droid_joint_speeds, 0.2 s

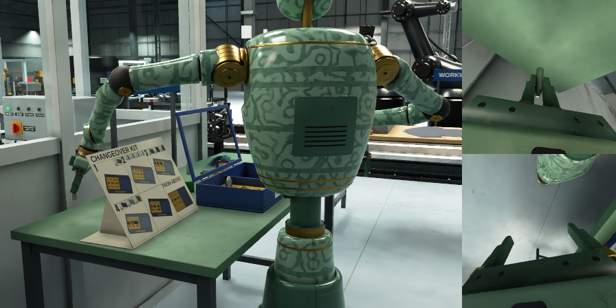R joints 30 61 -60 123 83 -99 87, 303 -278 104, 0 0 -100, 0 100 0, 110. L joints 41 85 -81 65 91 -50 95, 265 752 100, 0 37 -93, -100 4 1, 15. Torso joints 455. Base. Camera -1402 441 504, 97 -14 -17, -14 -99 -1

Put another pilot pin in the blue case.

[0.00, 0.00, 0.00, 0.00, 0.00, 0.00, 0.00, 0.00, 0.11, 0.41, 0.14, 0.55, 0.03, -0.31, 0.10, 1.00, 0.000, 0.000, 0.000, 0.00]
